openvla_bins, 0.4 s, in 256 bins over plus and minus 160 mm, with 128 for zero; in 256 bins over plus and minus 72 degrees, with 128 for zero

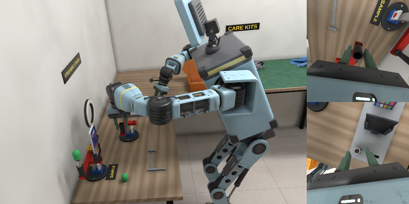R 19 -3 1749, -32 92 24, -49 -38 78, 44. L -163 127 1341, 9 88 46, -99 12 -3, 37. Base. Camera 1703, -9 -88 -47

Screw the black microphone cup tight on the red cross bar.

128 128 128 128 128 128 102 128 128 128 121 57 90 86 128 128 128
